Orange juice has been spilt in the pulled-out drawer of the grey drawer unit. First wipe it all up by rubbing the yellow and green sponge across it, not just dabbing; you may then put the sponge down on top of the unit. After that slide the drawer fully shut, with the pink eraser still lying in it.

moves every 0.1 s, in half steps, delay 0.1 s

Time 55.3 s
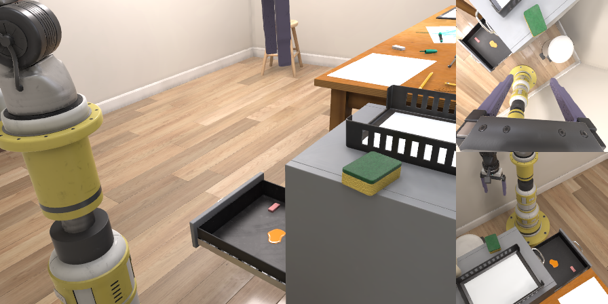C527 R516537407505600496512496401080e440466410

hold
R507506501503498498500
R520514503509494492500e507492496
R532524505516490488500e514486492
R542532506521486484500e521488488
R550538507523484480500e524494486
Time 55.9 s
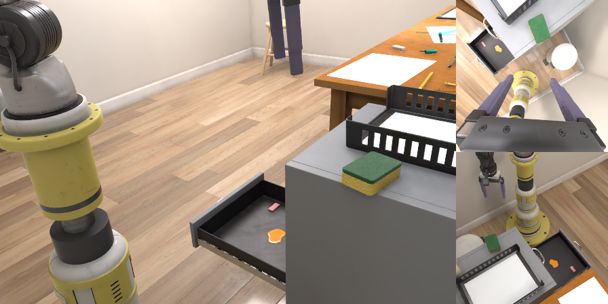C527 R521541408511599506518504402080e442464409

R552542507522484478500e530500483
R555546508521484477500e532512484
R557552507519484473500e533526481
R558558506517484472500e538532481
R558564505514484472500e544534480
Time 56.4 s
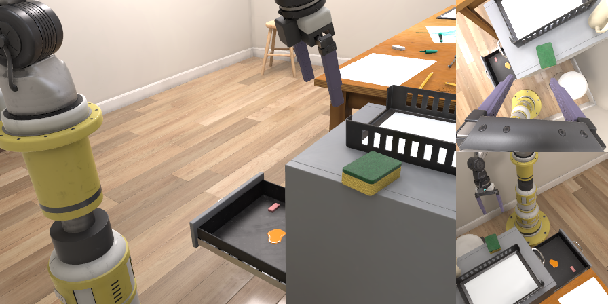C527 R536554410529592528535517408080e451466405

R559572504510482469500e550538479
R558582502505482468500e554548481
R555584499499484469500e550554483
R548582500495486471500e544558489
R538568499494490476500e535550492
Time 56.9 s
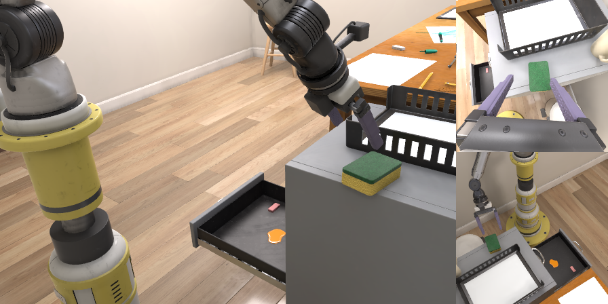C527 R551574410547579538553509415080e464478400

R525548500493494483500e523538496
R516526500494496490500e512522500
hold
hold
hold
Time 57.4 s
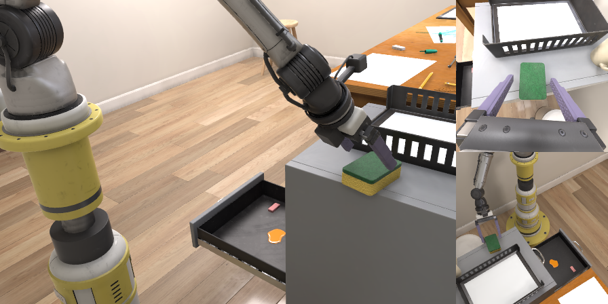C527 R556584410554576537557500418080e470487398

hold
R513502507504498495500
R525508511507498492500
R517526509e519526496
R505540504503500496500e519526496
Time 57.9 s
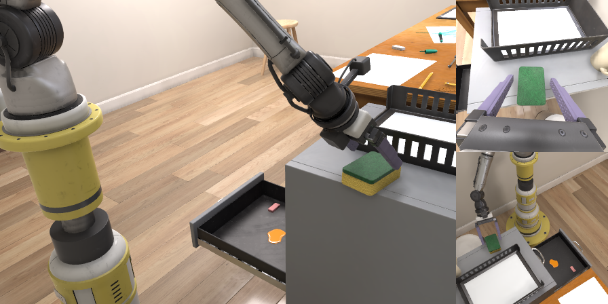C527 R559585411556572540558500418080e471489398

R500540500e511528496
R501530497
R500516500
hold
hold
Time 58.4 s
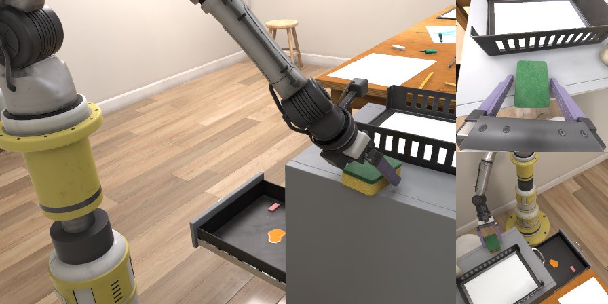C527 R560593411557572540558500418080e474495397

R500500500500500500466
hold
hold
hold
hold
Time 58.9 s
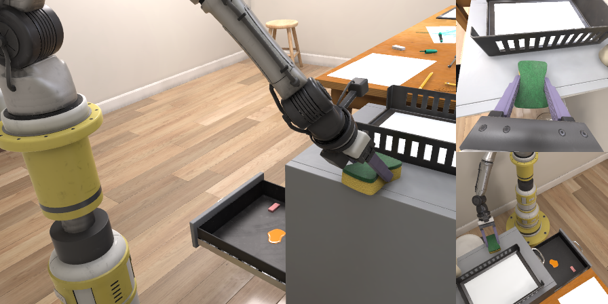C527 R560592411557571540558500418048e474495397

hold
hold
hold
R488482511495504503500e495468512
R475464525491510508500
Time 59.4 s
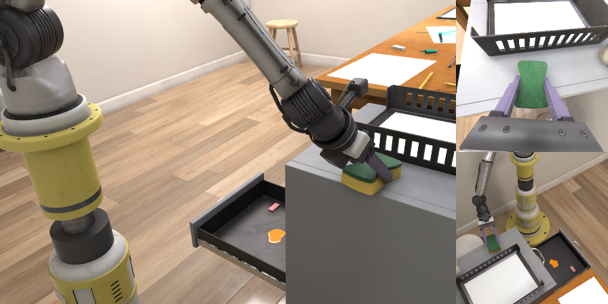C527 R559592411557572540557500418048e474495397

R462448539486514508500
R449444552482516508500
R438452565481516506500
R431468573482512505500
R432488579485510502500
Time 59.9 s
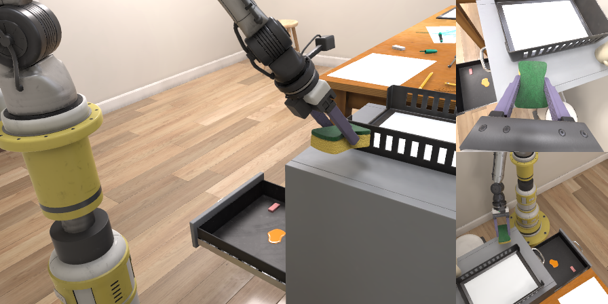C527 R546579425557580520546490412047e463477410

R438504585487508498500
R443518587490506499500
R450528583492504498500e479516544
R454538578493500495500e497518548
R458548576496500493500e506524552
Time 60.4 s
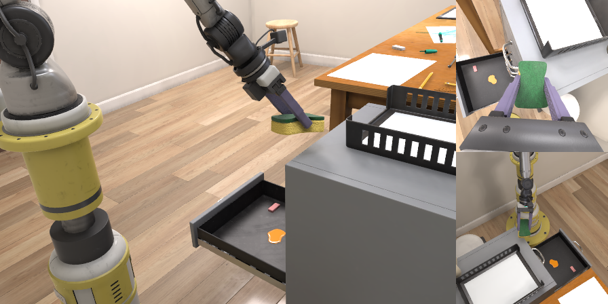C527 R530583448559580508540479411047e451476423

R461560574499500494500e513536557
R464572571500500496500e518548561
R468582566502498495500e521560562
R473590559e522568563
R478596551504498495500e526576563
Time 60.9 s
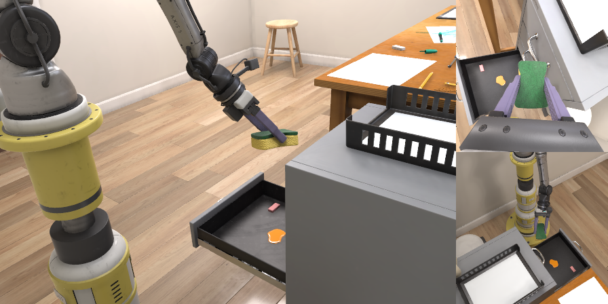C527 R520602467563577507540476412047e455487440

R485598547506498494500e527582561
R489602543508498498500e526590554
R494606538508498498500e521598541
R496608534509498500500
R500606532510498501500
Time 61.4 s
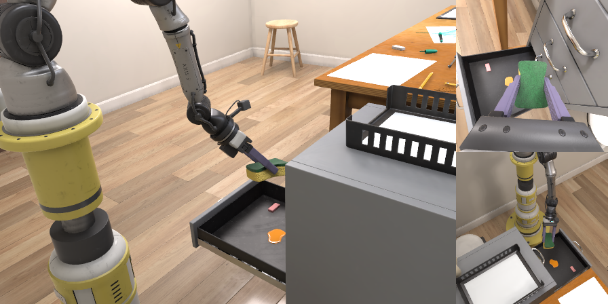C527 R517630479566574512540479411047e461510455

R501606531512498500500
R504608532513498502500
R505608529513496502500
R507606528513496502500
R506606524514496504500
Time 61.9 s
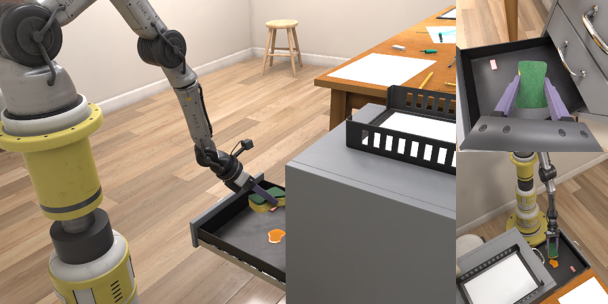C527 R518659488565573522543489410047e462541458

R507598521515496503500
R504580516514496504500e499588482
R504556511509496504500e505560493
R504528507505498502500e505530497
hold
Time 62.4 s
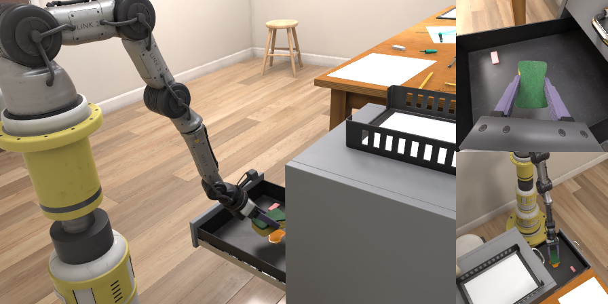C527 R519681493562572532546500411047e462566454

R502500499
hold
hold
hold
R507516505
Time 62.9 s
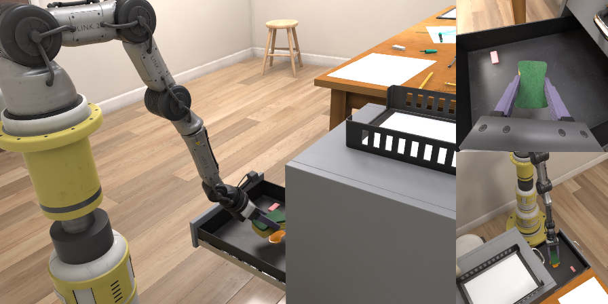C527 R519681493562572532546500411047e462568454

R517532509500502500500e508536507
R523550512e506558503
R530556517
R533536518
R529508523e514518508
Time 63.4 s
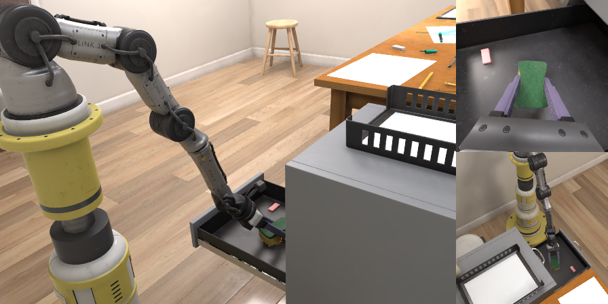C527 R525692496562572531545500411048e463580454

R502500536500496500500
R467500544500490500500
R443502529500490500500
R439502506500492500500
R459502472498498501500
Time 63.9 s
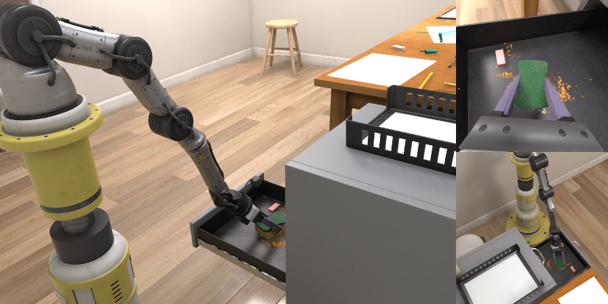C527 R520691504561571535550500413048e461581458

R486502446498506501500
R513502433501510502500
R529502429501512502500
R538500428500514500500
R542502435500514500500
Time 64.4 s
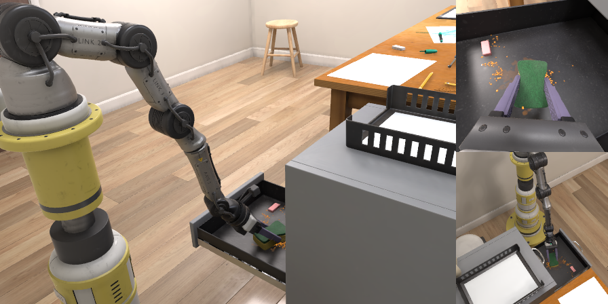C527 R521691490562572531544501410048e463578454

R551502472500512500500
R552500510
R522500540497498499500
R486500553498490501500
R469500552500488500500
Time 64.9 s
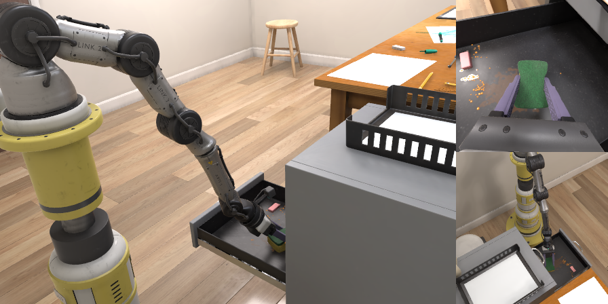C527 R530691489564572528540500408048e467580451

R471500539502490499500
R482502521
hold
hold
hold
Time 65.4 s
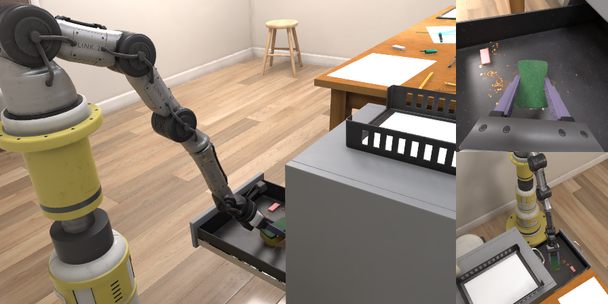C527 R525691496562572532545500411048e464581455

hold
hold
hold
R483500498498496501500
R466500496498494501500
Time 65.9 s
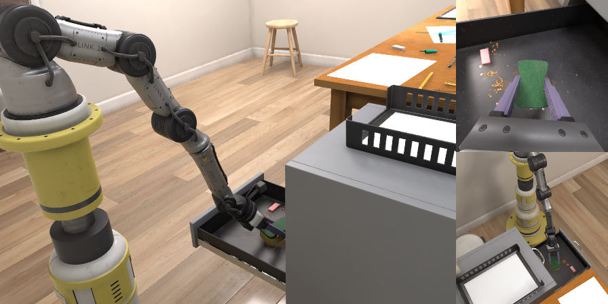C527 R525691496562572532545500411048e464581455

R453502494500492500500
R451502495500490500500
R458502494500492500500e478496489
R469502499501494502500e477500488
R486502519501492502500e491504500
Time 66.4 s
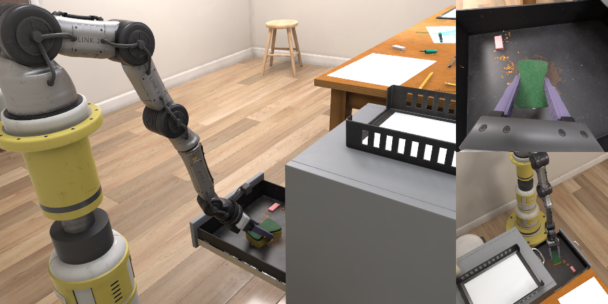C527 R513691495560572536552500414048e459578454

R501502543500490500500e503506517
R510500559500490500500e505512520
R511500560500488500500e505512522
R507500553500490500500e505510522
R500502541500494500500e501508518
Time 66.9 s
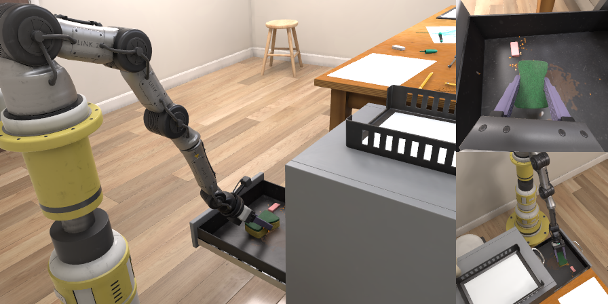C527 R514691507556572541560500420048e459580458

R491502533
R487500521
R504500500
R525502479
R533502473
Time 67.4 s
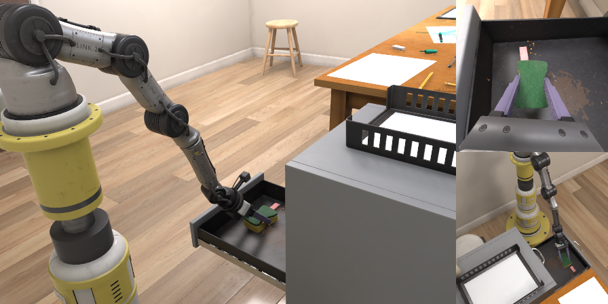C527 R514691512555572542561500421048e458581461

R529502474
R516500484
R506500494
hold
hold
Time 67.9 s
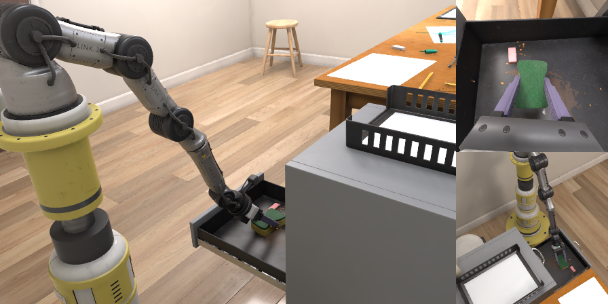C527 R519691508555572542561500421048e462581457

R500502500500502500527
hold
hold
hold
R499498498
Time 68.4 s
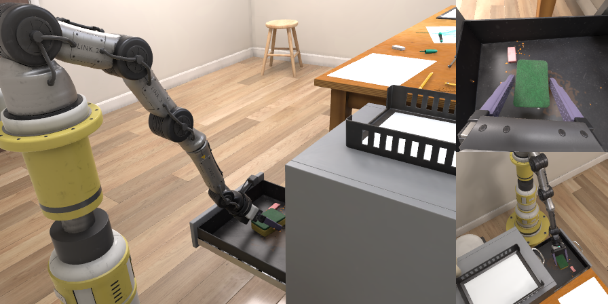C527 R519692508556572542560500420075e461582457

R487498489504500495500
R478498480508502489500e474508482
R476498477508504489500e466516476
R480496481509504491500e468514476
R488498491e481508486
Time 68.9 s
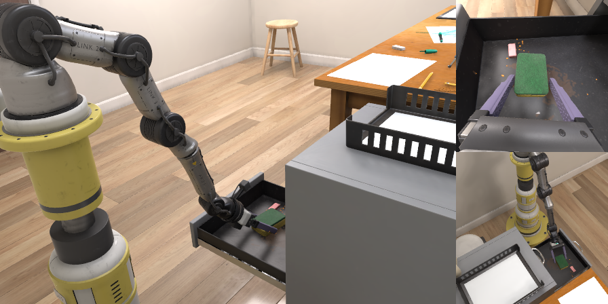C527 R514691504561566544559500419075e457583454

R495500496501500497500
hold
R500502500500500500471
hold
R500500500
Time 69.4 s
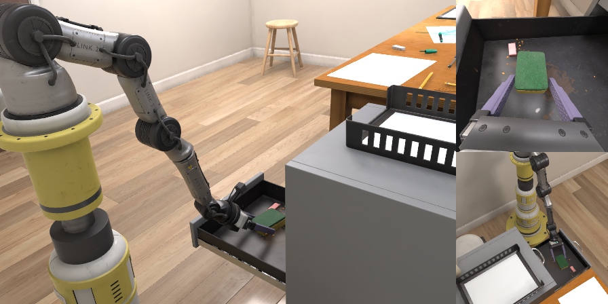C527 R513691503562564545558500419065e455584452

hold
hold
hold
hold
hold
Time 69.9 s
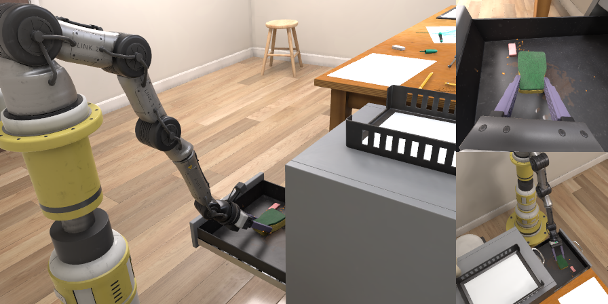C527 R513691503562564545558500419047e455584452

R513498516496500505500e517488518
R528494530492500511500e535478533
R538490539490500515500
R534492536490500515500
R531490535489498513500
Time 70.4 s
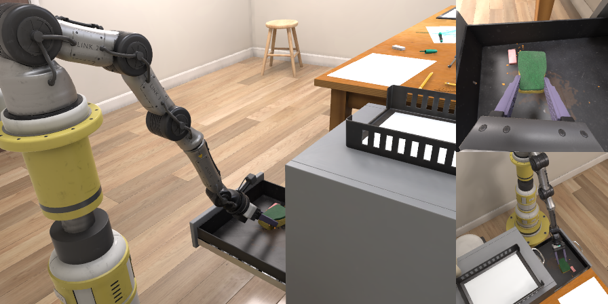C527 R519690509557571541558500419047e460581457

R526492531491498512500
R525492528492498511500
R521494521494498510500
R517494509
R509500492498502501500e501504493
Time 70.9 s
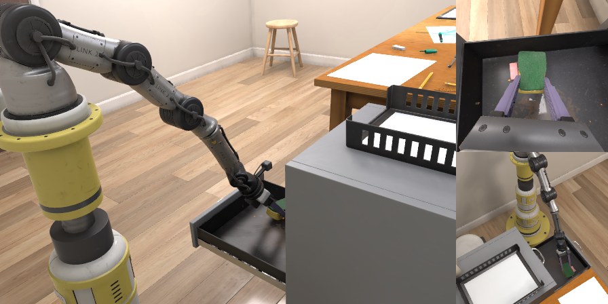C527 R526688516548579537560501420047e467578463

R494504481503502494500e483510482
R477508472508502489500e473512476
R463510466510502485500e468510476
R460508465512502484500e471508482
R460508465511500487500
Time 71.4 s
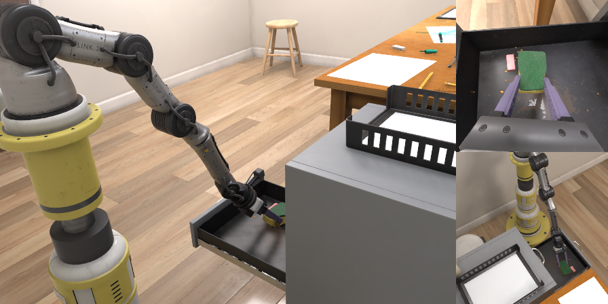C527 R521689509556573540558500419047e463580459

R459506468507500492500
R466504480503498494500e474506482
R471502493501494497500e475506484
R470500512499490503500e483498494
R465496527497486506500e487488505
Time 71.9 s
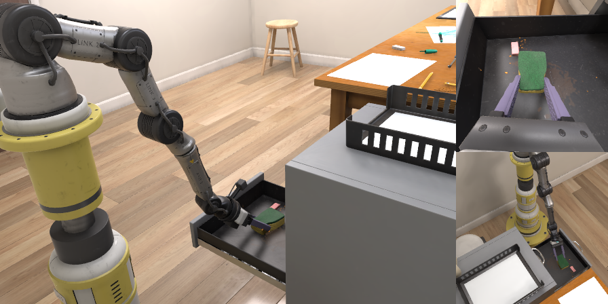C527 R510690505558568545561500421047e455581454

R466496530494486506500e489488509
R472496525494488506500e491490508
R483498514
R494500506
hold
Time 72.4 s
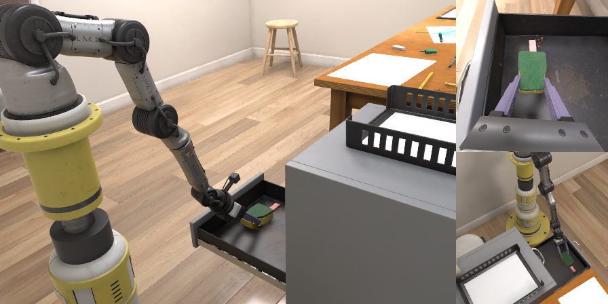C527 R504690510551572547568500426047e453579456

hold
R516500484502510499500
R530502467503522496500e515498510
R537504456503530496500e522496520
R540502452503532496500e519498514
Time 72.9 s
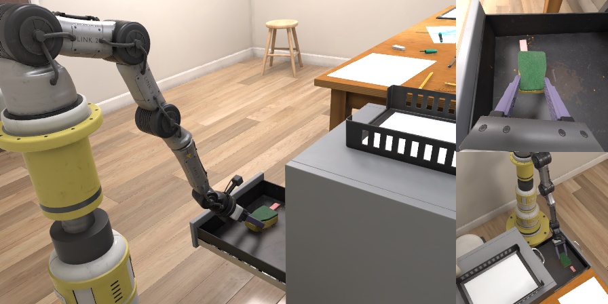C527 R509690506557571542560500420047e455579456

R543502451503534496500
R543504446500534496500
R543502442500534496500
R543502437501534497500
R544502434501534497500
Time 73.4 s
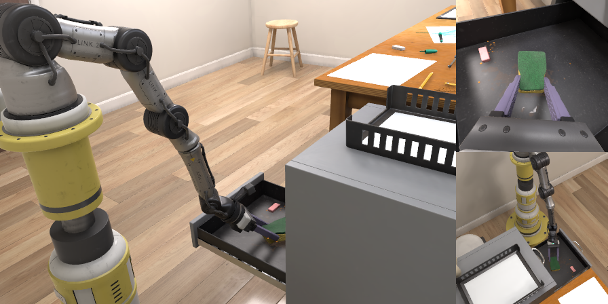C527 R520691491570568523532500405047e459580457

R543502437501534497500
R534502446501528497500
R526500460499520498500
R514500476499512498500
hold
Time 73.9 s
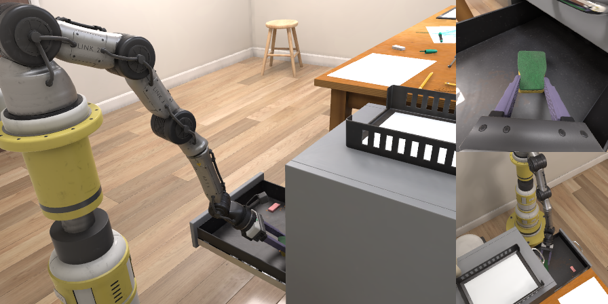C527 R530691477575566505507500400047e463582455

R500500500500500500500
hold
R498498501
R493480508496494500500
R486456517488488500500
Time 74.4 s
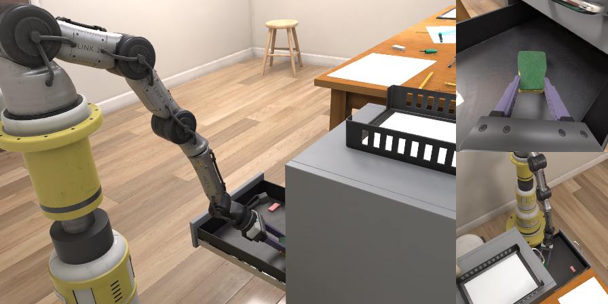C527 R529690477575566505507500400047e463582455

R481432524487482501500
R476418523485480502500
R476404518484480500500
R476398511486482499500
R481396504488484500500
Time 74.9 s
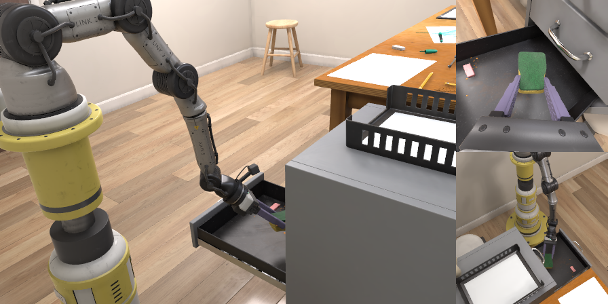C527 R524669482573567509524487404047e466559463

R487394498490488499500
R491392491494490497500
R491394489495494496500
R492394486495496496500
R490392487495498496500
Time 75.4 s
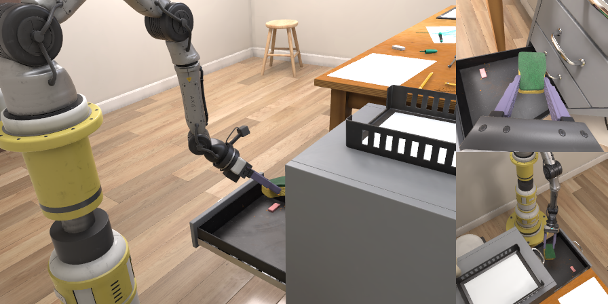C527 R520640481574566512533480408047e467529465

R491394484499502494500
R492394482502504495500
R495396475502508495500
R500398468502512495500
R508402457504518495500
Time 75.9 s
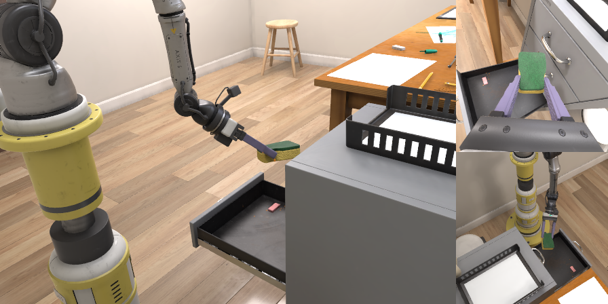C527 R517611475577563509529479407047e462502461

R513408445506522494500
R518416433506528494500
R522426424507532496500
R525442422508534498500
R525458422508534498500
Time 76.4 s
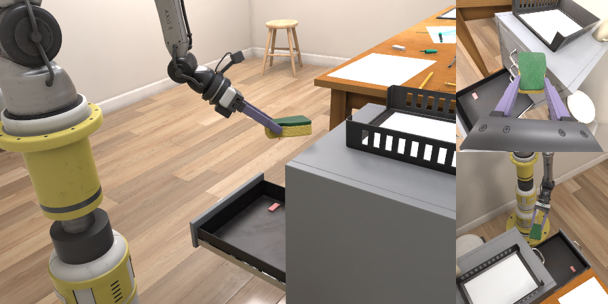C527 R522589458580560494505484401047e459481451

R526476424509536500500
R530492426510536501500
R540508432510534501500
R546520440512532500500
R548528455511526499500
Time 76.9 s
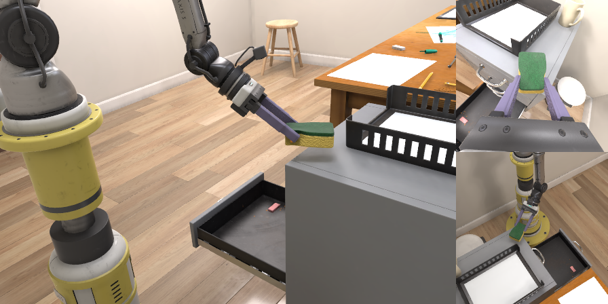C527 R531586438574562475473493404047e464477442

R544528468509520500500
R533524481507512501500
R523518487504508500533
R512510493
R503504498502502499500
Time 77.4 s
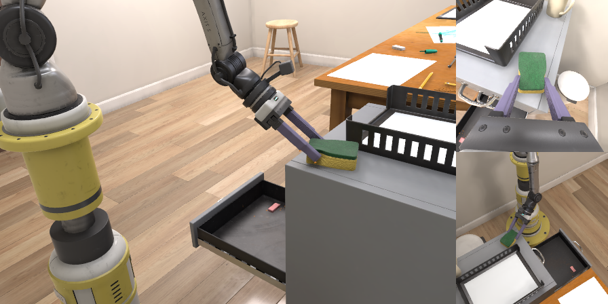C527 R540592431570564469460500408056e473483439

hold
hold
hold
hold
hold
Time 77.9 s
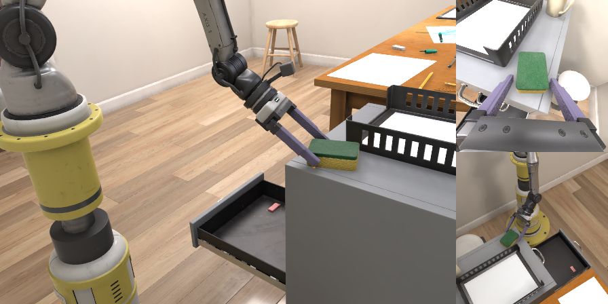C527 R540592431570564469459500409080e473484439

R489480504
R475460512
R454452528
R436460545498496501500
R428486561495494503500
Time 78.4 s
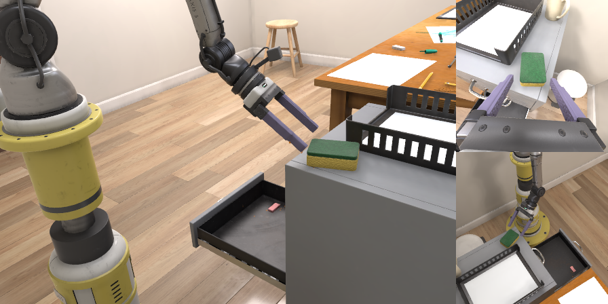C527 R532584435570564469460501408080e468477440

R428516568495492503485
R431538569494492506500
R435550568494490506479
R440556568495490503500
R440562565495490503484
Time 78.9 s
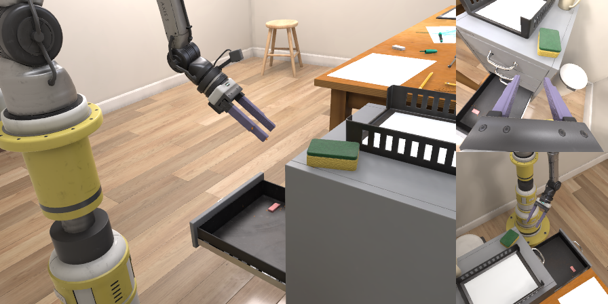C527 R514591454571565472467494406051e458479455

R444566563494488506500
R445568561496488505484
R445570561497486502500
R445570561497486502487
R446570560497486502500
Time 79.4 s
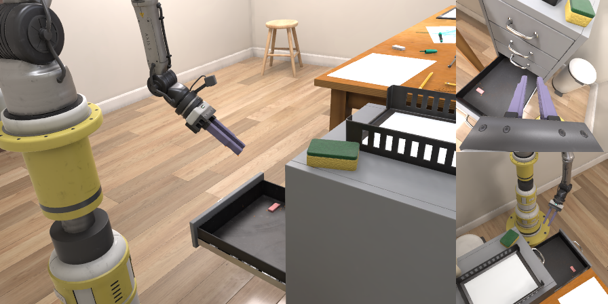C527 R498610471572565476479488403014e448495472

R446572560498486501493
R446572560500484500500
R447572562500484500500
R446572560501484502500
R446572560503484501500
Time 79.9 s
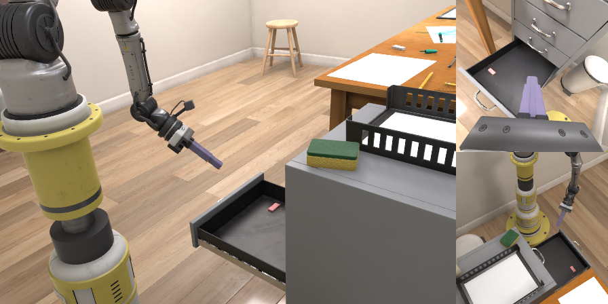C527 R483629487575564485492486401000e435515483

R448574559504484500500
R452578557507484501500
R454582553507484501500
R457586549507484501500
R464592543508484502500
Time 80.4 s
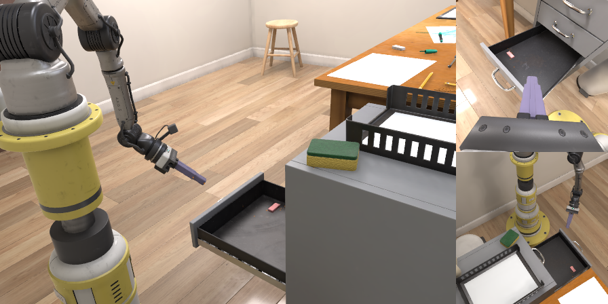C527 R470651503577564499506491401000e422537487

R473598533510484501500
R483600523510486501500
R492598511508488502500
R501582502507490501500
R504562495505492502500
